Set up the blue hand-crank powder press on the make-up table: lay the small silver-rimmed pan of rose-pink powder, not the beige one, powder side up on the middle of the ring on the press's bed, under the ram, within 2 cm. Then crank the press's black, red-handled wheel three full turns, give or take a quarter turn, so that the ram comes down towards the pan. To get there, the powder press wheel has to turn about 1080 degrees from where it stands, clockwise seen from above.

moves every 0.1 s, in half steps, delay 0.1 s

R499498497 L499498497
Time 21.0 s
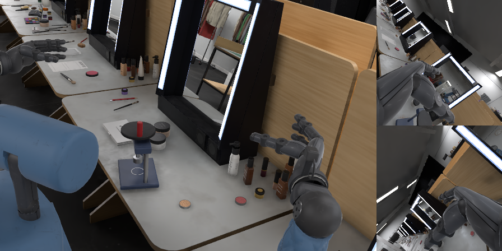C528 R552594424445495583583497555096t517487622i529606624m506607625r482607621e535672358 L413594523599502510510502401096t517513622i529394624m506393625r482393621e325659482

Lm500502500
L498496496m500519499r501511502
L498496496m500544486r504542495
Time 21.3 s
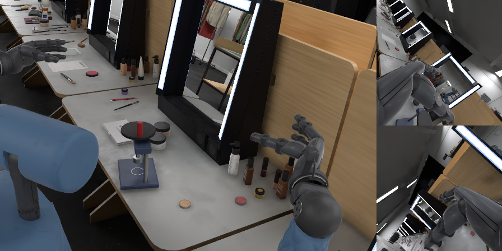C528 R552594424445495583583497555096t517487622i529606624m506607625r482607621e535672358 L413594523599502510510502401096t517513622i529394624m506394625r482393621e325659482

Li500501500m500556464r505564468
Lm500544457r504554450
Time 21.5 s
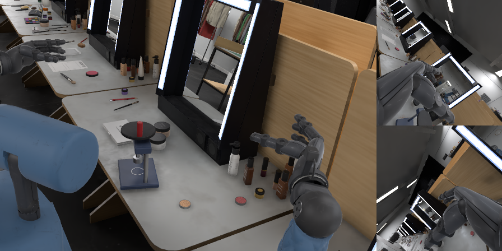C528 R552594424445495583583497555096t517487622i529606624m506607625r482607621e535672358 L413594523599502510510502401093t517513622i529394624m506413623r483407623e325659482

Lm500520467r501527455
hold
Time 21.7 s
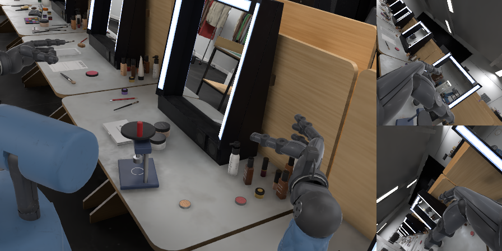C528 R552594424445495583583497555096t517487622i529606624m506607625r482607621e535672358 L413594523599502510510502401072t517513622i529395624m506454587r487459584e325659482

Lm500502493r500501492
Lm500500496r500499495
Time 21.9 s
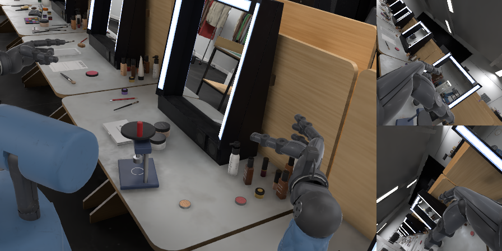C528 R552594424445495583583497555096t517487622i529606624m506607625r482607621e535672358 L413594523599502510510502401071t517513622i529395624m506456579r487461571e325659482

R496490495 L498490496m500500497e493486491
R494474494501500498500e498476485 L494476494501500498500r500499497e482464475
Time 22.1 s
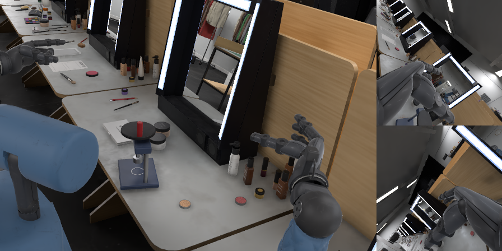C528 R552594424445495583583497555096t517487622i529606624m506607625r482607621e535672358 L413594523599502510510502401071t517513622i529395624m506456576r487461569e325659482

R492454493e495456474 L492460493e476442467
R493446491e492446474 L492448493e477428472
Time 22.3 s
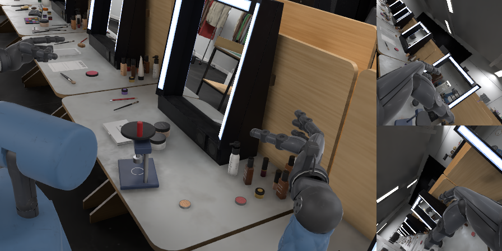C528 R551590423445495583583496555096t517487622i529606624m506607625r482607621e535669357 L412591523599501510510502401071t517513622i529395624m506456575r487460567e324656479

R498448496e491446480 L497446498e481424482
R504458500e489450487 L502454501e483430485
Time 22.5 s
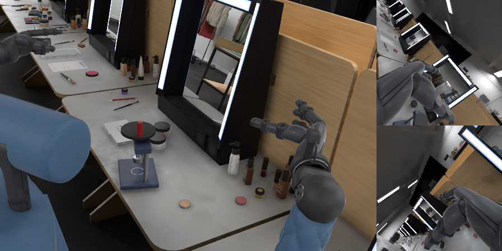C528 R550584423445495583583496555096t517487622i529606624m506607625r482607621e534663354 L412585522599501510510502401071t517513622i529395624m506456575r487460567e321648476

R504468500e487460487 L504466500e484438484
R504482500e488474486 L504480500e485450482
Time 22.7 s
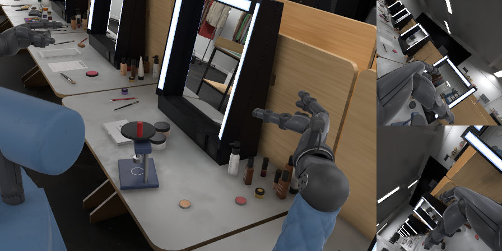C528 R551581423445495583583496555096t517487622i529606624m506607625r482607621e533657352 L412581523599501510510502401071t517513622i529395624m506456575r487460567e319640474

R503496499499500502500e494490490 L503492499e493470489
R503502499 L501498498499500502500
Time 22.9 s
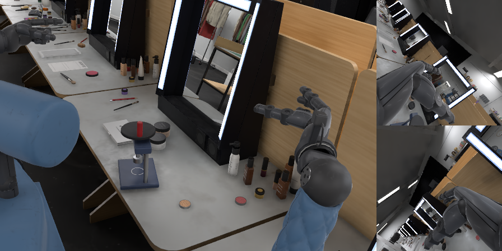C528 R551579423445496583583496555096t517487622i529606623m506607625r482607621e531654350 L413579523599501510510502401071t517513622i529395624m506456575r487460567e317635472

L501498498
hold
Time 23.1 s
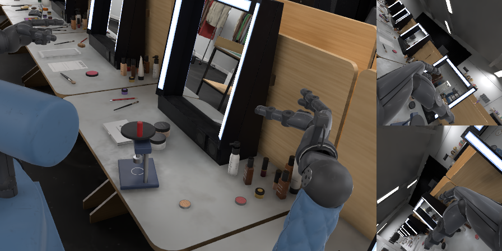C528 R552580424445496583583497555096t517487622i529606623m506607625r482607621e531654350 L413579523599502510510501401071t517513622i529395624m506456575r487460567e317634471

hold
L505502496506502501500t500495502i499510502
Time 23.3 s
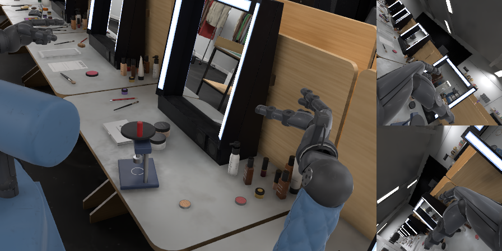C528 R552579424445496583583497555096t517487622i529606623m506607625r482607621e531654350 L413579523599502510510501401071t517513622i529395624m506456575r487460567e317634471

L515508498512506503500t500489502i498516500
L529516499520510505500i499515498
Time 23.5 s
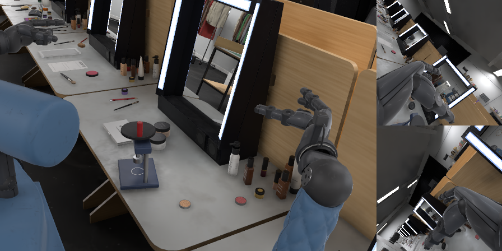C528 R552579423445496583583497555096t517487622i529606623m506607625r482607621e531654350 L414580523600502509509504401066t517511623i528400625m506456575r487460567e317634471

L539522497526510506500t500490500i499512492
L545526494530512508500t500491496i499511486
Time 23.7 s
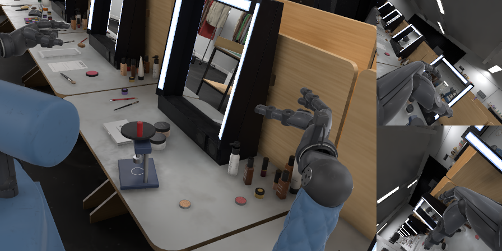C528 R552579423445496583583497555096t517487622i529606623m506607625r482607621e531654350 L418582523600504505505513401053t517503624i527412623m506456575r487460567e317636473

L550528495532512509500t500490491i500506492
L554532495532512509500t500487485i500504493
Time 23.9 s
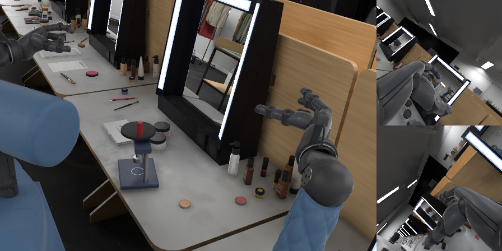C528 R552579423445496583583497555096t517487622i529606623m506607625r482607621e531654350 L423586523600507501500524403042t517497622i527419614m506456575r487460567e318637475

L556534496533510508500t500490493i500502500m500500499
L557534494534510509500t500490501i499510495m500500497r500499498
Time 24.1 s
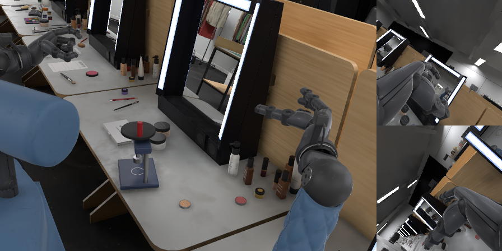C528 R552579423445496583583497555096t517487622i529606623m506607625r482607621e531654350 L430590522599510498495536407034t517488613i527421612m506456575r487460567e320638478

L560534494533508510500t500500499i500501498m500501500r500499500
L562538493533508510500t500498498i500502499m500501500
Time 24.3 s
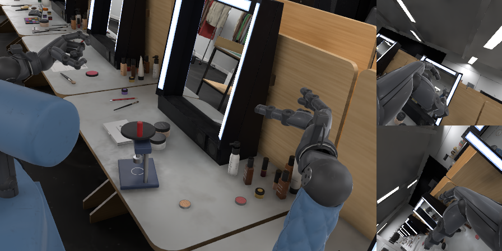C528 R552579424445496583583497555096t517487622i529606623m506607625r482607621e531654350 L436594522599514496490548413027t517484615i526426610m506456574r487460566e322639482

L565540492535506512500t500502494i500495500m500500501r500500501
L567540493535506512500t500501496
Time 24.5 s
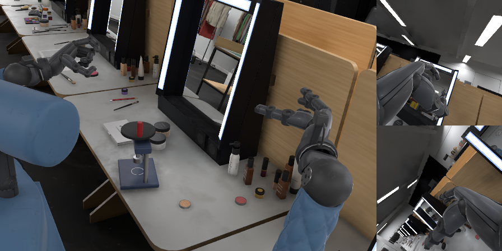C528 R552579423445496583583497555096t517487622i529606623m506607625r482607621e531654350 L443599521598519495485558420027t517484612i527424610m506457574r487459566e325640488

L568542491534504513500
L570546488534504513500t500501498
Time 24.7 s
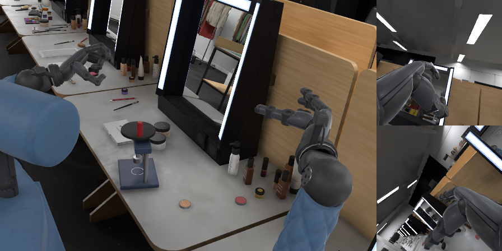C528 R552579424445496583583497555096t517487622i529606623m506607625r482607621e531654350 L451604521597524496481567428029t517485609i527422609m506456574r487459567e329642494

L571548486534502513500
L574550486533502515500
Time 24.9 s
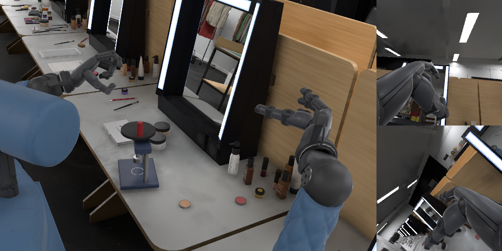C528 R552579424445496583583497555096t517487622i529606623m506607625r482607621e531654350 L459610520596529498476575438030t517485608i527422609m506456574r487459567e334643499

L575554484532502517500
L574558481532502517500
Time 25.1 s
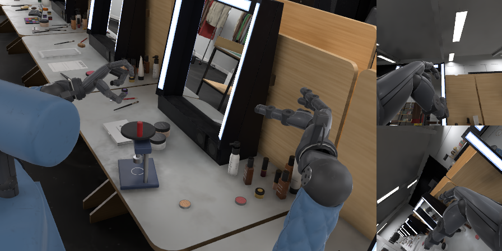C528 R552579424445496583583497555096t517487622i529606623m506607625r482607621e531654350 L467616518594534501471580448030t517485608i527422609m506456574r487459567e340643505

L574558481532502517500
L573560478531502518500
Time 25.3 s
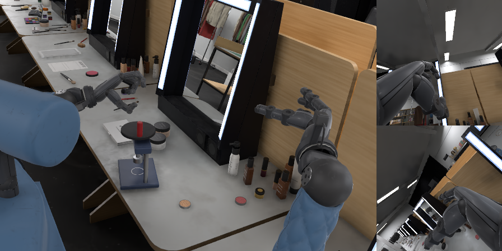C528 R552579424445496583583497555096t517487622i529606623m506607625r482607621e531654350 L476623517592540505466584458030t517485608i527422609m506456574r487459567e346641510

L574564477530502520500
L575564475530504520500
